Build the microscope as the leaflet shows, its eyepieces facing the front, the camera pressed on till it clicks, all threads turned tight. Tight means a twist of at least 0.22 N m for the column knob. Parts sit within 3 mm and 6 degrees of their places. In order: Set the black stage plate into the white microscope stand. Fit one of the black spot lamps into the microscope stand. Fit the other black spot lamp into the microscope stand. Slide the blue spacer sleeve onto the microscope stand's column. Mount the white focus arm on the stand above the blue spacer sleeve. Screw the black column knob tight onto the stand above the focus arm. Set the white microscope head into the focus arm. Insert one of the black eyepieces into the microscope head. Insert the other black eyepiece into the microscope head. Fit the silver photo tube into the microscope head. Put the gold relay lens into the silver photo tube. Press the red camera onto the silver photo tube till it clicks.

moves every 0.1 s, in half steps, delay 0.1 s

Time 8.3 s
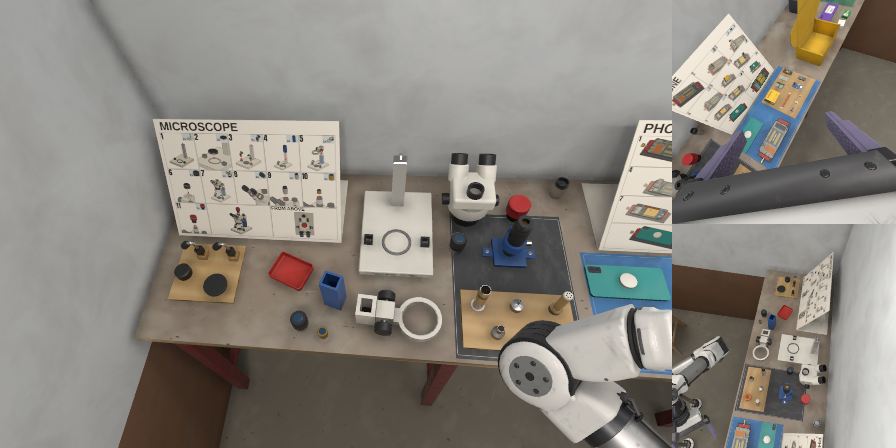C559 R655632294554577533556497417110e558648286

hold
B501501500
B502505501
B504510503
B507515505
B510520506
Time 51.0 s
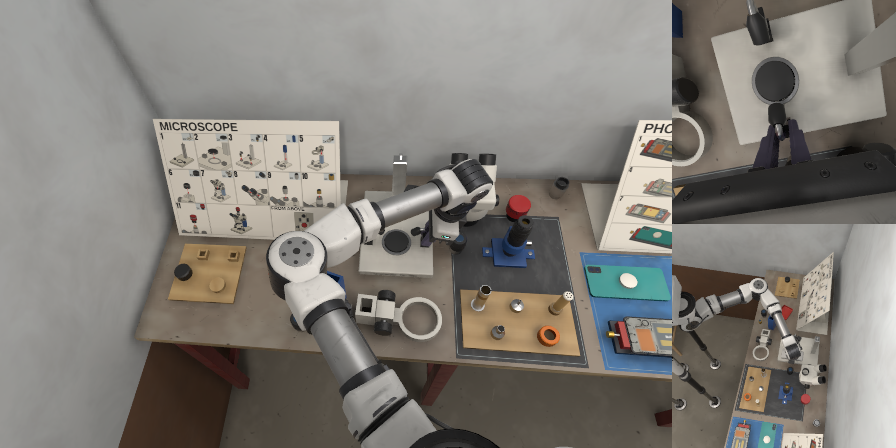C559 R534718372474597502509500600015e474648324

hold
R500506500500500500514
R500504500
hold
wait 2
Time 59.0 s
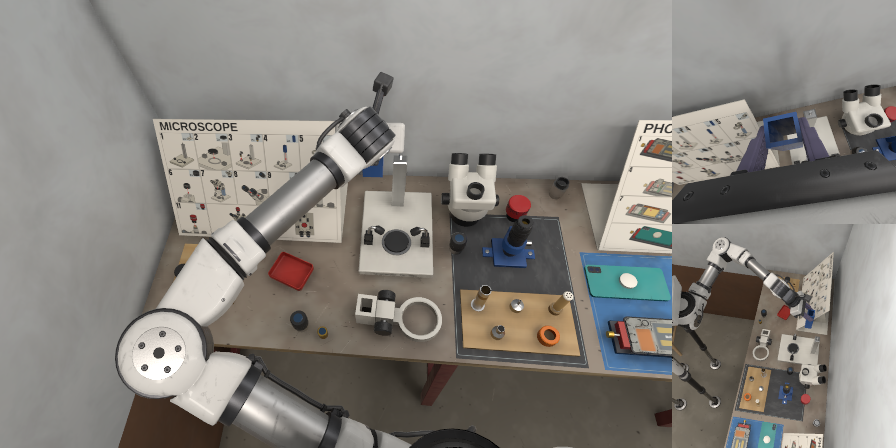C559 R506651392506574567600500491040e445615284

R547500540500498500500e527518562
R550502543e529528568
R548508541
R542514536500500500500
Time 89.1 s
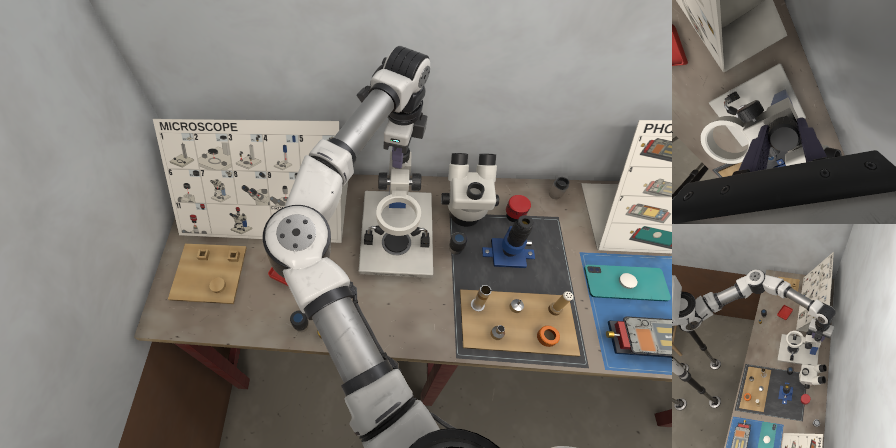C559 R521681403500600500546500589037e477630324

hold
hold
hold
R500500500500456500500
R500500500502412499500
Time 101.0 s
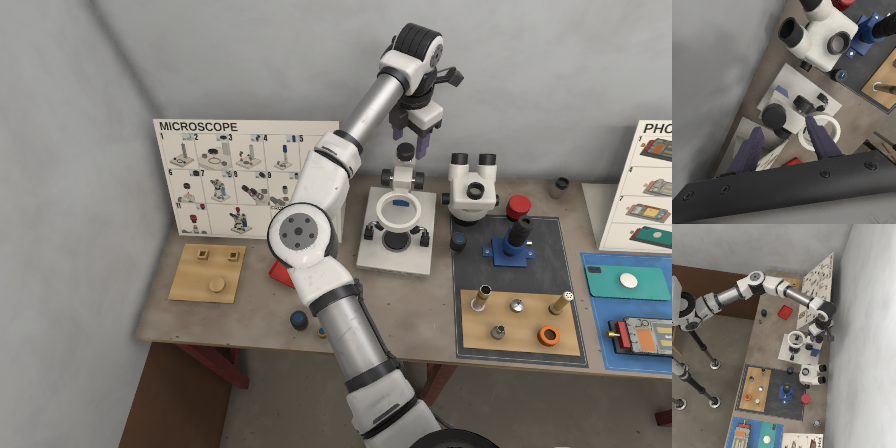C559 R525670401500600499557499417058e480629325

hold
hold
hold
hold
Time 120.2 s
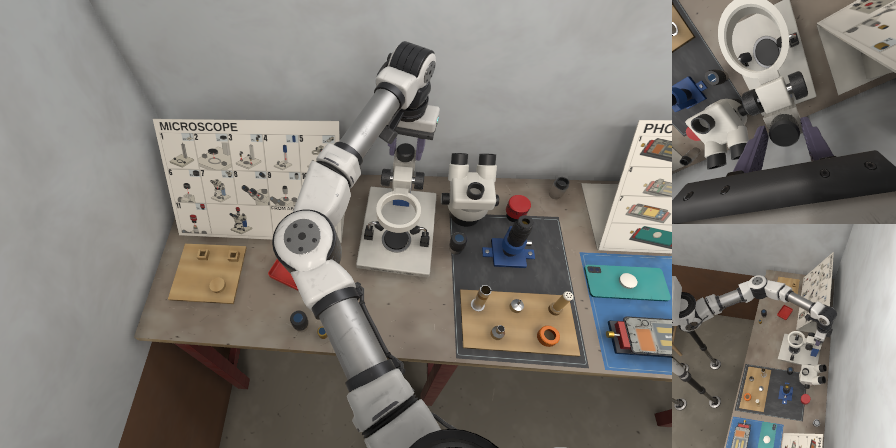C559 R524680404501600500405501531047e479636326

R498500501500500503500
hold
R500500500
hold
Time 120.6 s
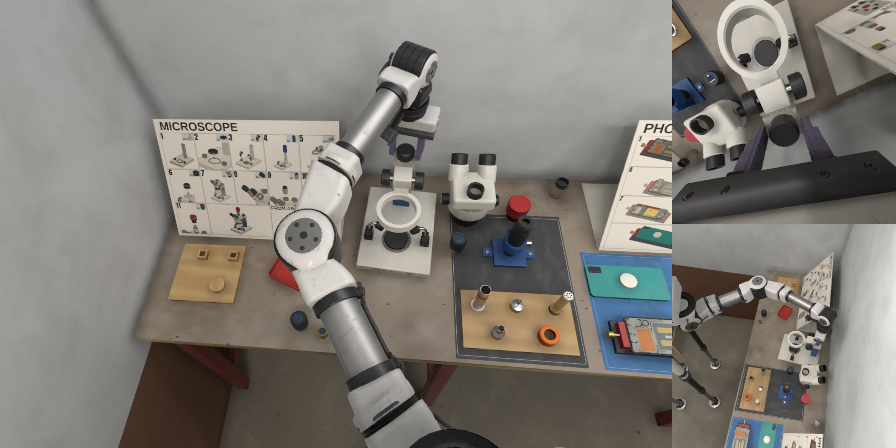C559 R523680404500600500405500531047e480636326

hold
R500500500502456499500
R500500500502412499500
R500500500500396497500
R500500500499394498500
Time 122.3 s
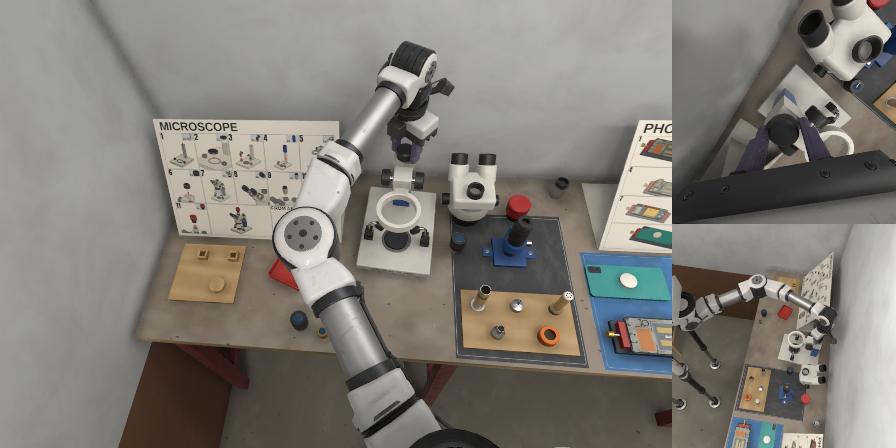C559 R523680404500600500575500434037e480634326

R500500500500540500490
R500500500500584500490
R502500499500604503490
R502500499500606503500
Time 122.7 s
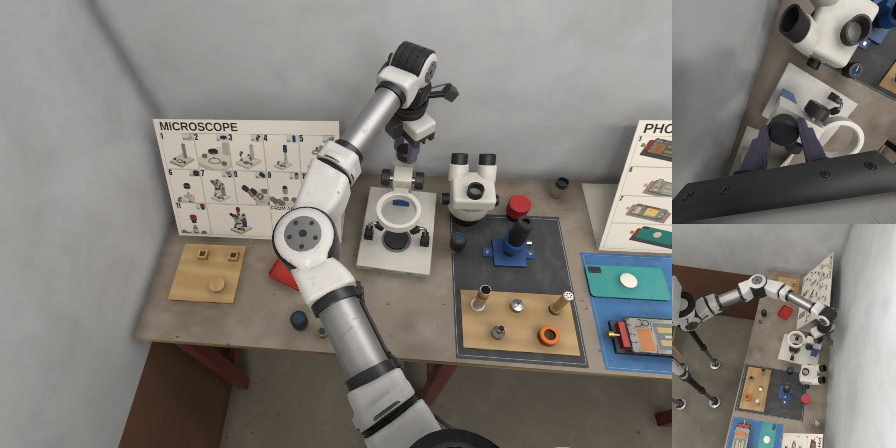C559 R523680404500600500535500406037e480634326

R502500499500606503500
R502500499501606502500
R502500499500606503500
R502500499500606503500
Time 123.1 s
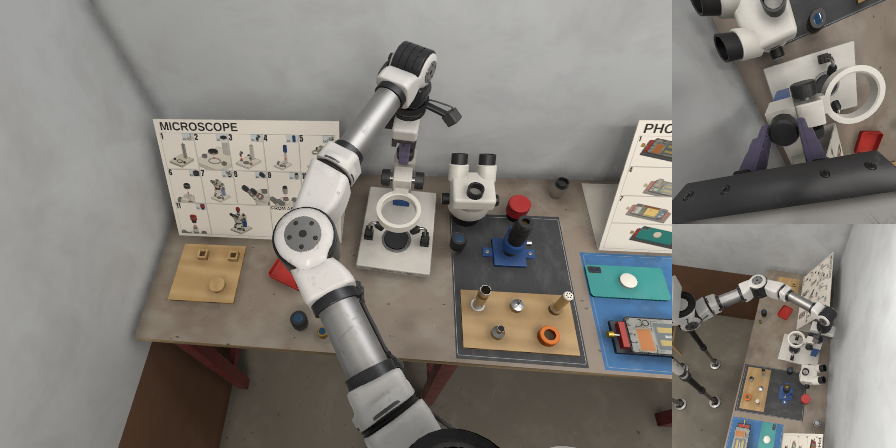C559 R523680404500600500459500409037e480634326

R502500499500606503500
R500500497498606501500e501508502
R500500497498606501500
R500500497500606503500
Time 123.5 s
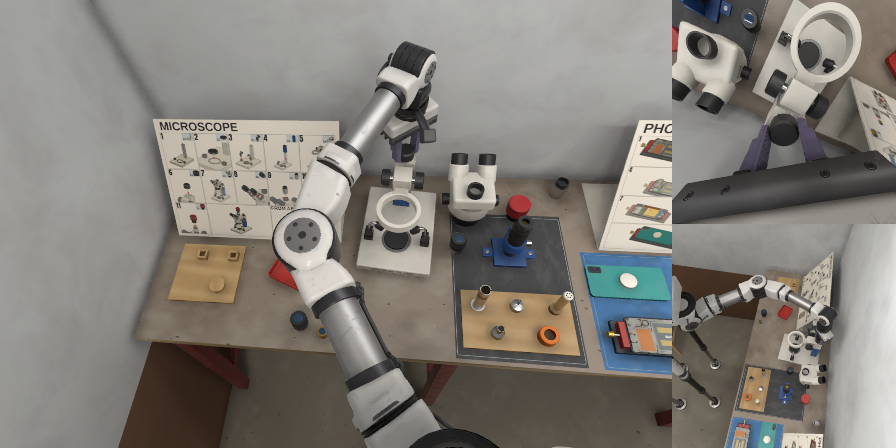C559 R523680405501600501406501465037e479636326

R500500497500606503500
R500500497498600504510
R500500497498564504500
hold
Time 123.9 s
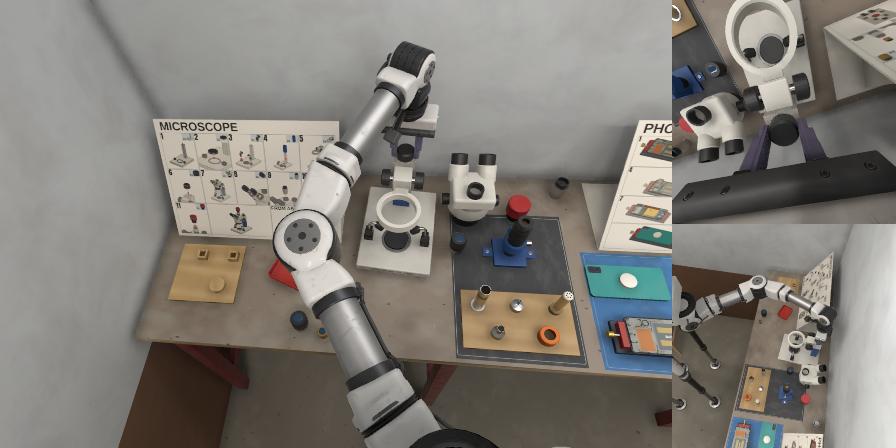C559 R524680404501600500405501530037e480636326

hold
hold
R500500500501500502500
hold
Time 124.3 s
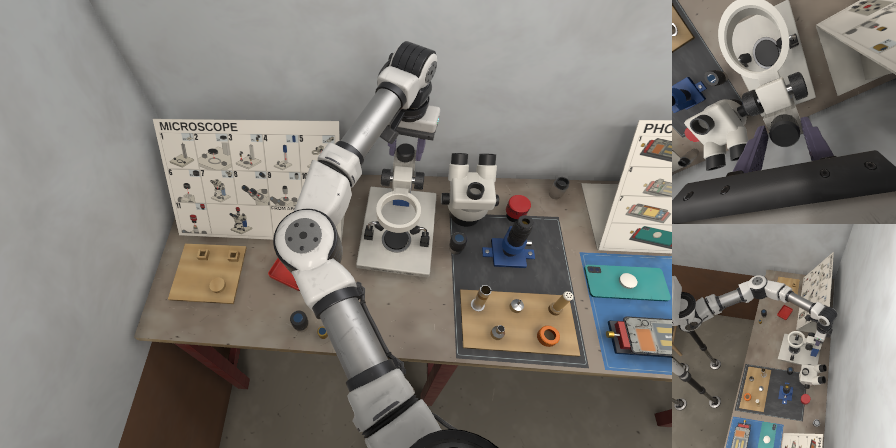C559 R524680404500600500405500531047e480636326

hold
R498500501500456500500
R498500501500412500500
R500500500500396497500
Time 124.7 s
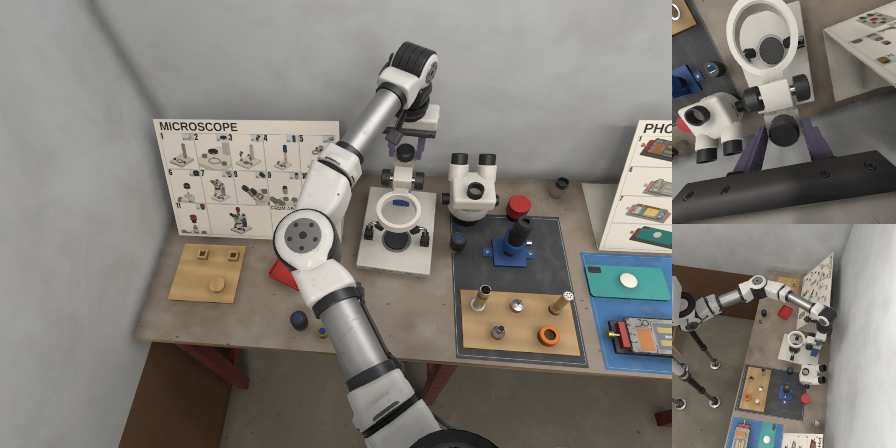C559 R523680404499600500400499500047e480635326

R500500500500394497500
R500502500502394499500
R500500500500394500500e500504500
R500500500500394497500
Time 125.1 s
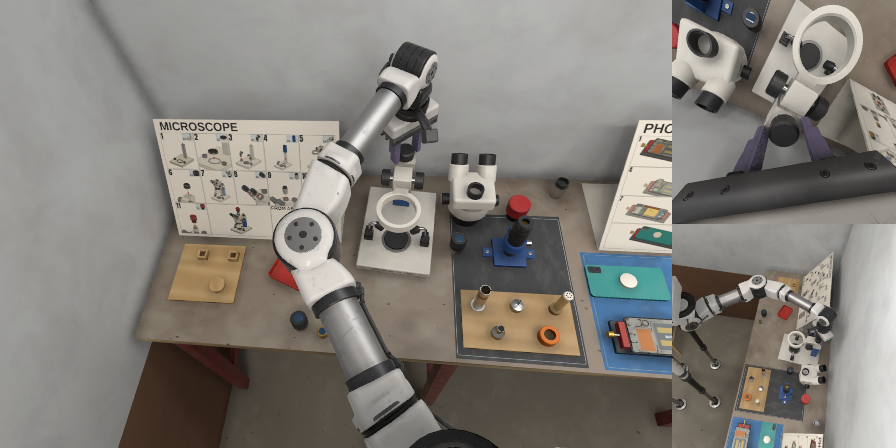C559 R523680404499600500429500430047e480635326

R500500500500394497500
R500500500502394499500
R500500500500394500500
R500500500500396497500
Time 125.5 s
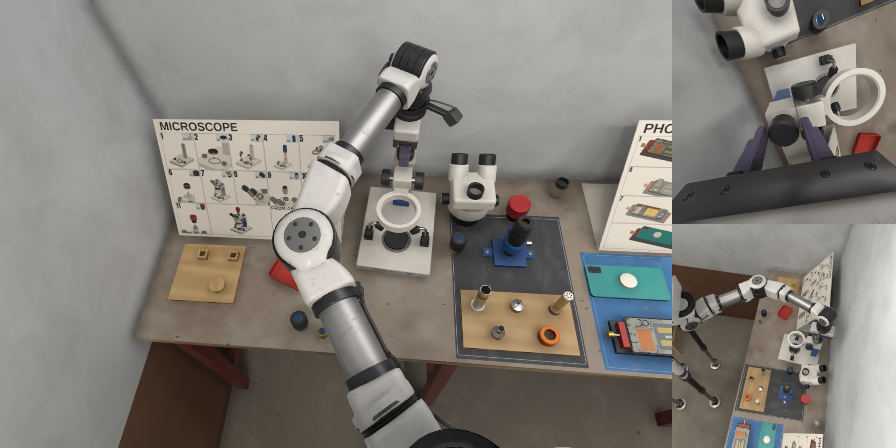C559 R523680404499600500500500400047e480635326

R500500500500396497460
R500500500502394499460
R500500500500400500460
R500500500500438500460
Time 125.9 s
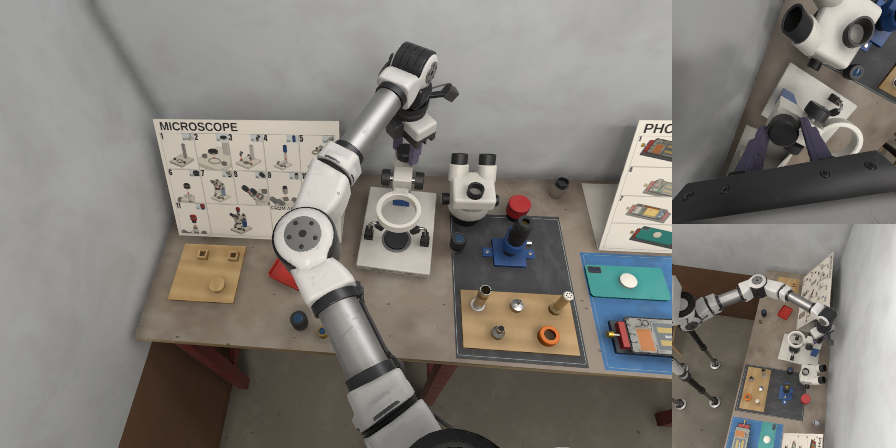C559 R523680404499600500569501428037e480634326

R500500500500484500490
R500500500500540500490
R500500500500584500490
R502500499500604500500
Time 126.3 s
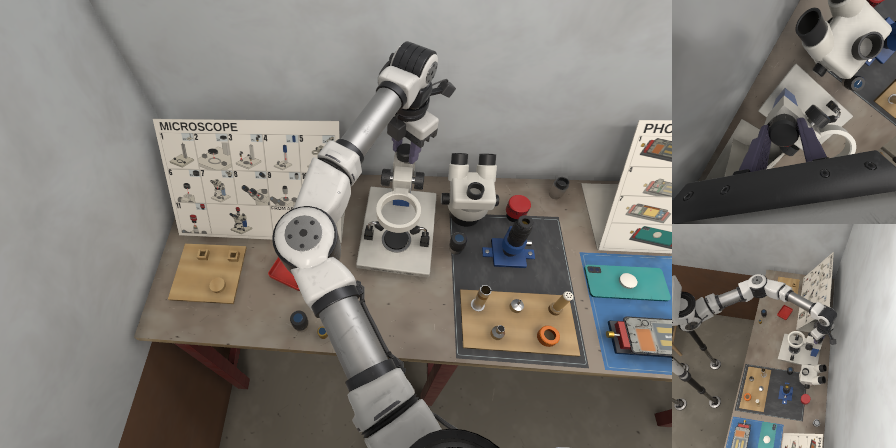C559 R523680404500600501552501415037e480634326

R502500499498606501500
R502500499498606501500
R500500500500606503500
R499500498500606503500
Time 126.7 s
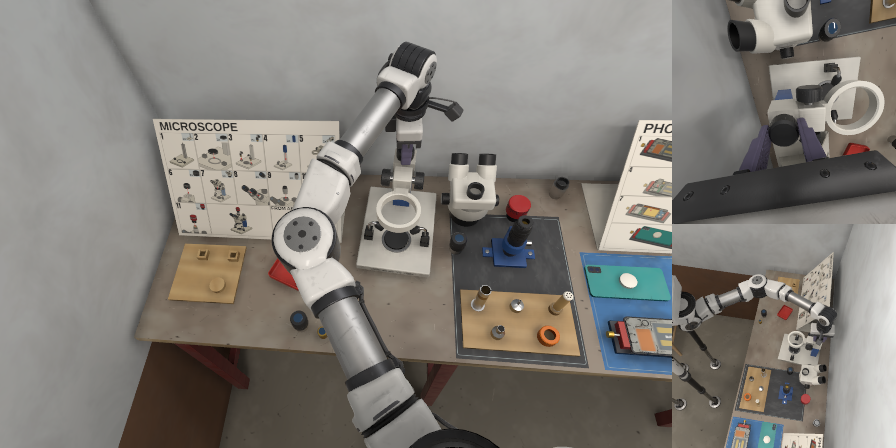C559 R523680404500600501477501403037e479634326

R500500497500606503500e500512503
R502500499500606503500
R502500499500606503500
R500500497498606504500
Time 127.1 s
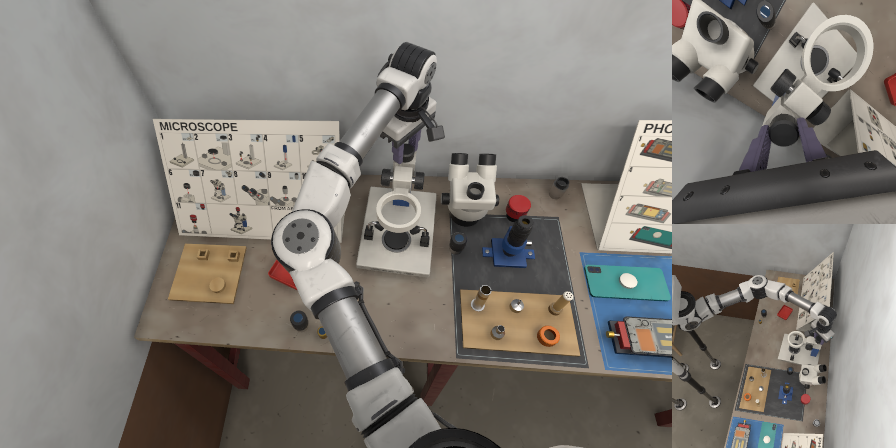C559 R523680404500600501415501448037e479636326

R500500497498606504500
R500500497498606504500
R499500498498598504510
R499500498498562504500
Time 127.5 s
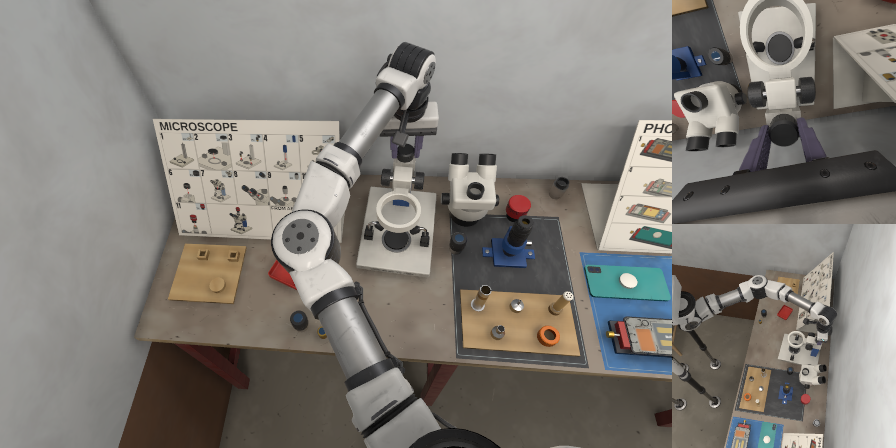C559 R524680404501600501402501521037e479636326

R499500498500524503500
hold
hold
R500500500
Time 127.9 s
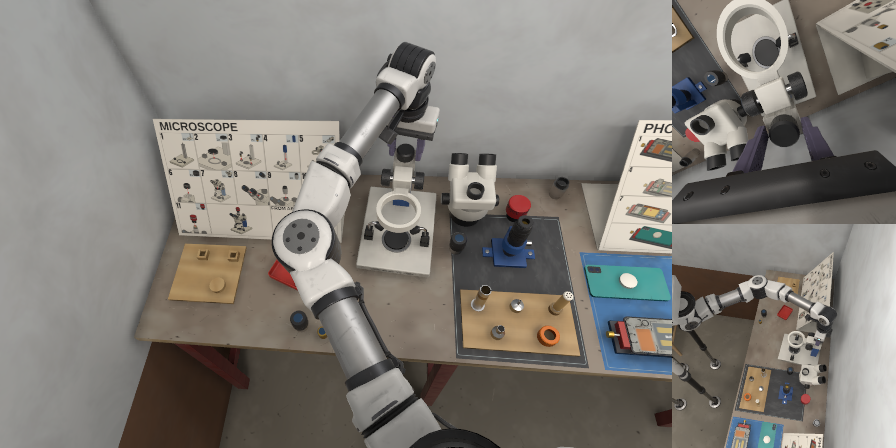C559 R523680404501600500405500532047e479636326

hold
hold
hold
R500498500500456500500
R500498500500412500500
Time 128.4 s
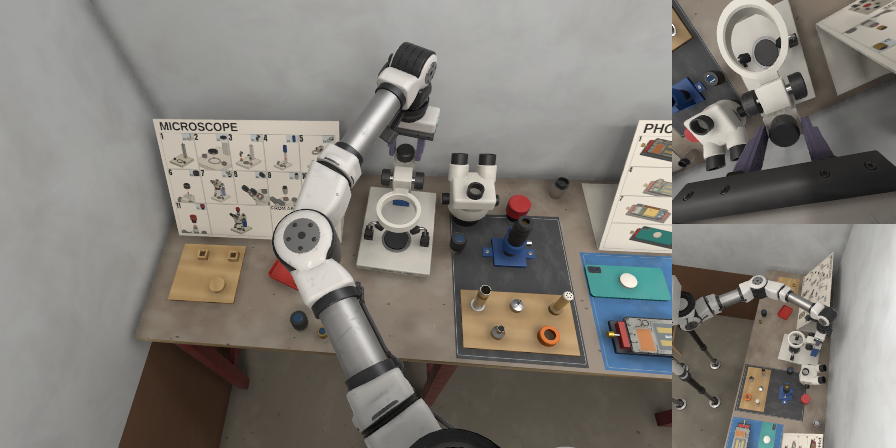C559 R523680404500600500404500528047e480636326

R500498500500396500500
R500500500502394499500
R500500500502394499500
R500500500500394497500
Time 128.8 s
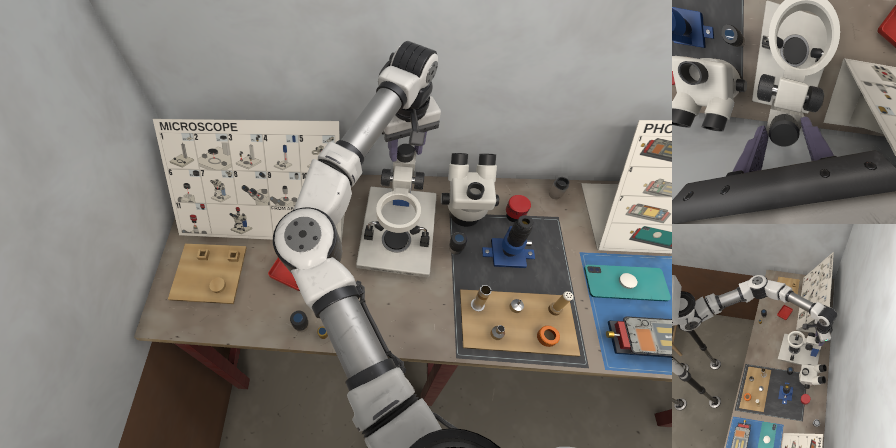C559 R524680404499600501412500453047e480635326

R500500500500394497500
R500500500500394497500e500504500
R500500500502394499500
R500500500500394500500
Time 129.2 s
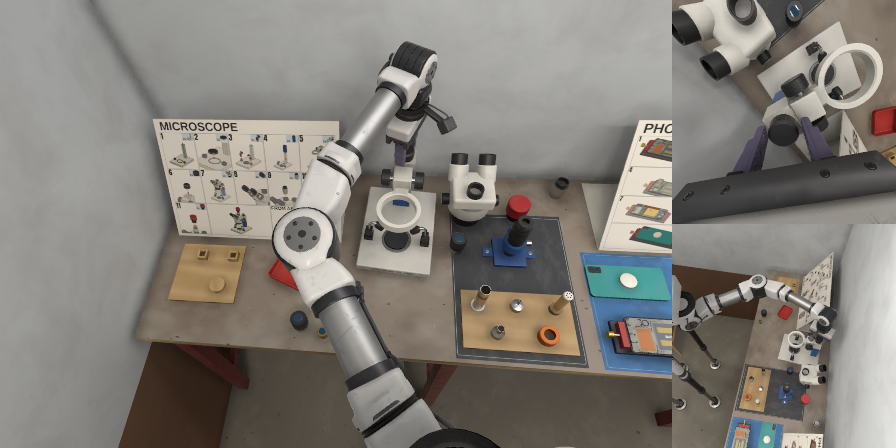C559 R524680404500600500470500404047e480635326

R500498500499394498500
R500500500500394497460
R500502500502396499460
R500500500502402499460
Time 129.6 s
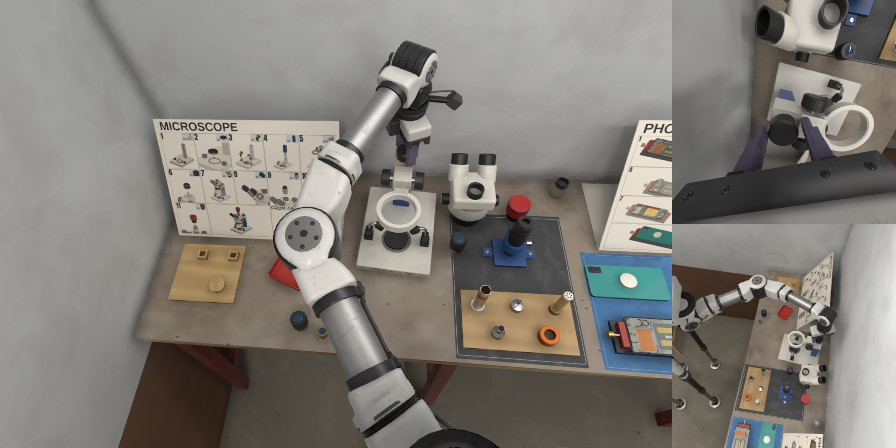C559 R523680404500600500547500412047e480634326

R500500500502438499500
R500500500500484500461
R500500500498540501500
R500500500498584501500
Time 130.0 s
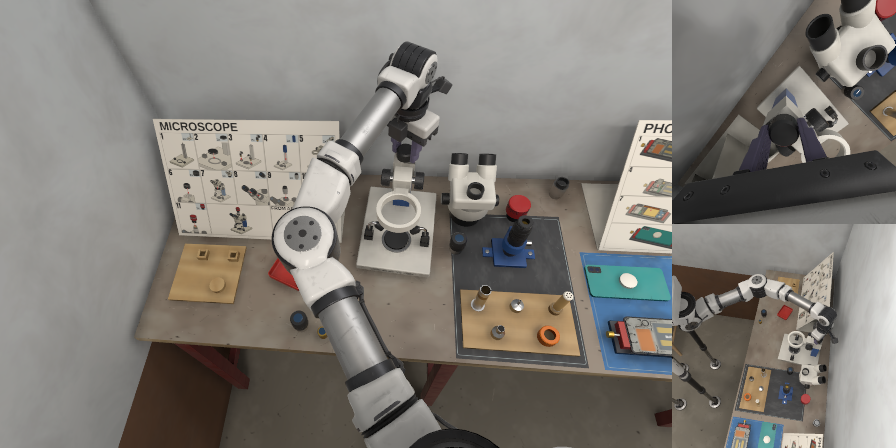C559 R523680404500600501572501431037e480634326

R500500500498602501500
R500500500498606501500
R502500499500606503500
R502500499500606503500
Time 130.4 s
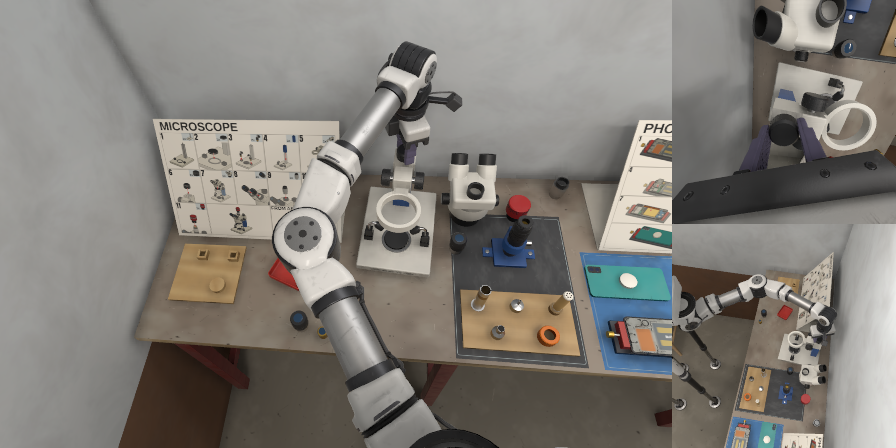C559 R523680404500600501506501400037e480634326

R502500499500606503500
R499500498500606503500e500512503
R499500498500606503500
R500500497500606503500
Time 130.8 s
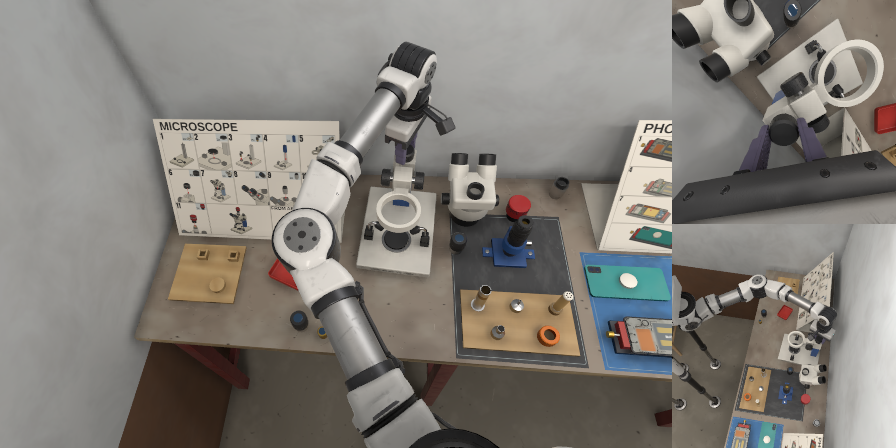C559 R523680404500600501434501425037e479636326

R500500497500606503500
R500500497498606504500
R500500497498606504500
R499500498499600506511
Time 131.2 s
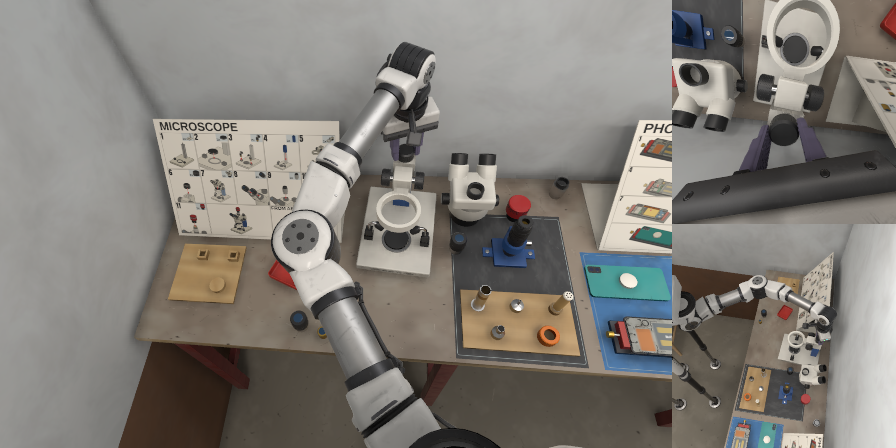C559 R524680404501600501400501494037e479636326

R499500498501564504500
hold
hold
R500500500500500503500
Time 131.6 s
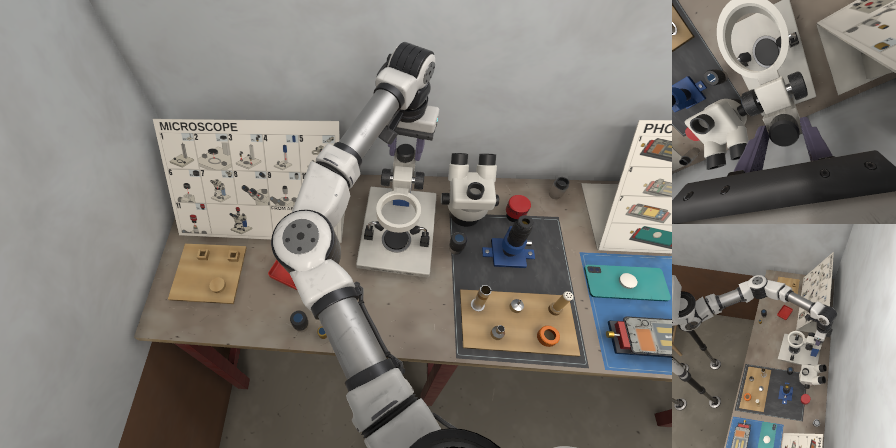C559 R523680404501600501405501531048e479636326

hold
hold
hold
R500500500500456500500
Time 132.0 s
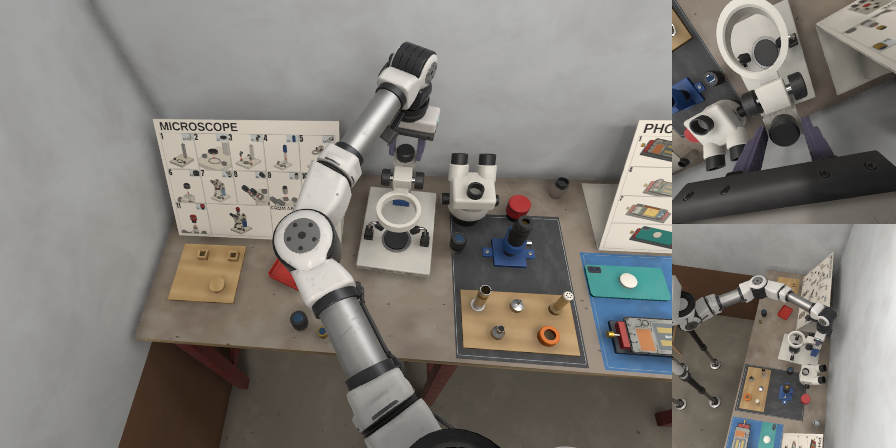C559 R524680404500600500405500532048e480636326

R500500500500412500500
R500500500502394499500
R500500500500392497500
R500500500500392497500
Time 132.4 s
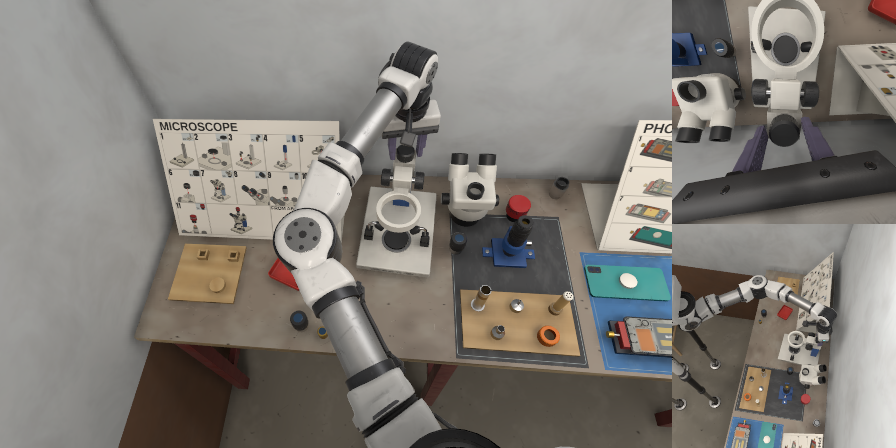C559 R524680404499600501404500471048e480635326

R500500500502394499500
R500500500502394499500
R500500500500392497500e501504502
R500500500500392497500
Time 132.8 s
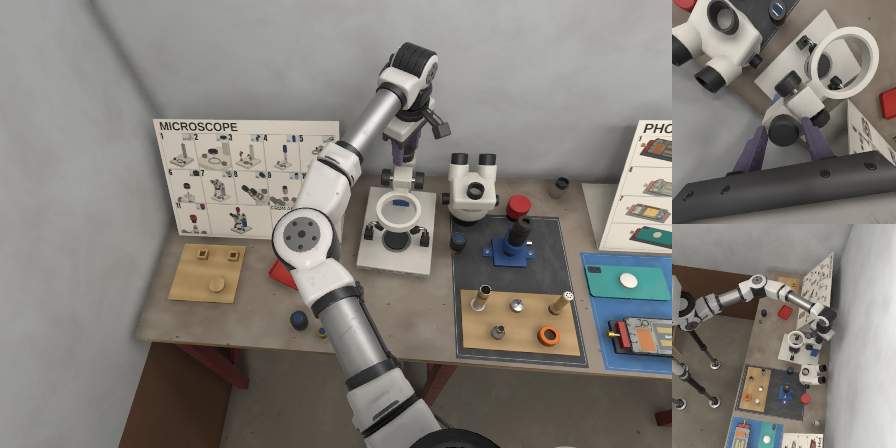C559 R523680404500600501454500411048e479635326

R500500500499394498460
R500498500499394498460
R500500500502400499460
R500500500502436499500
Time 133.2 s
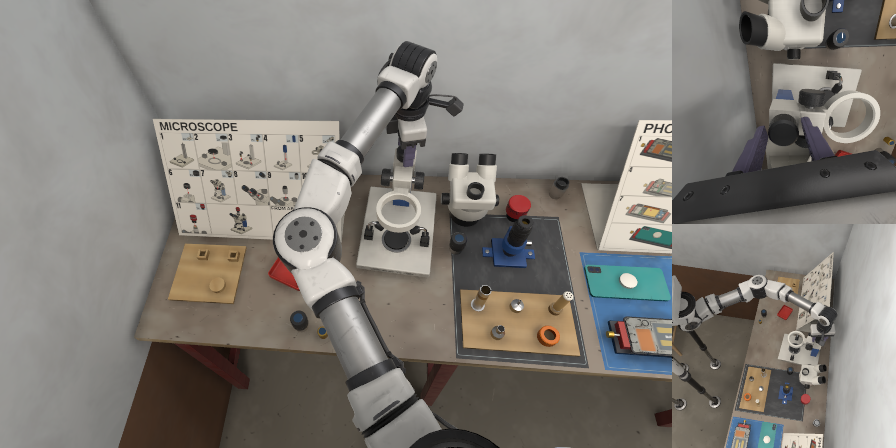C559 R524680404500600500530500405040e480634326

R499500498500484500490
R499502498500540500490
R499502498498584501490
R499502498500606503500
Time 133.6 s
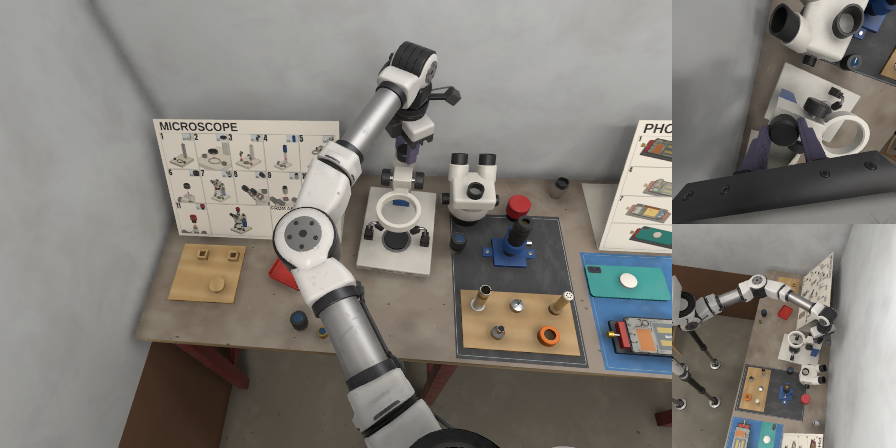C559 R524680404500600500528500404037e480634326

R499502498500610503500
R499502498500608503500
R499502498500608503500
R499502498500608503500
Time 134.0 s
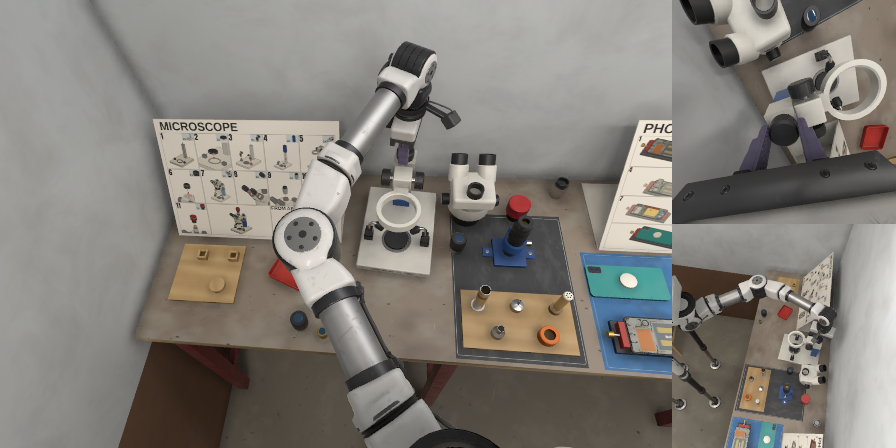C559 R524680404500600500452501412037e480635326

R499502498500610503500
R499502498500610503500
R500502500500610503500
R500502500498610504500e504508502
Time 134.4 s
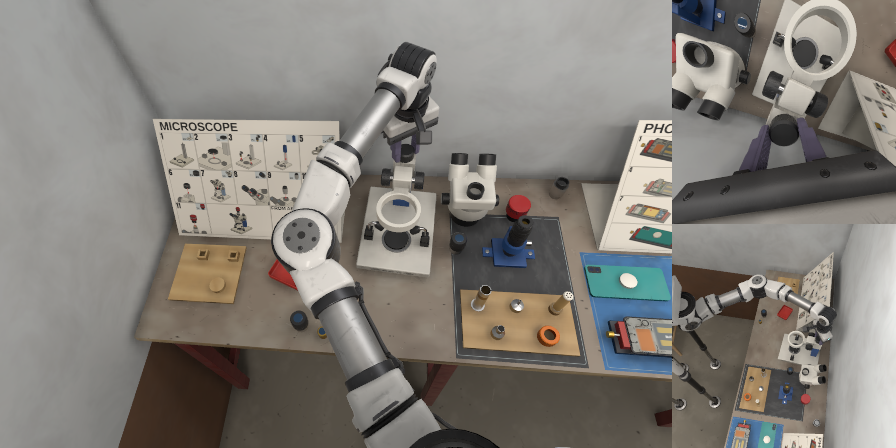C559 R524680404501600501404501473037e479635326

R500502500500602503510
R500502500498568501500
hold
R500500500
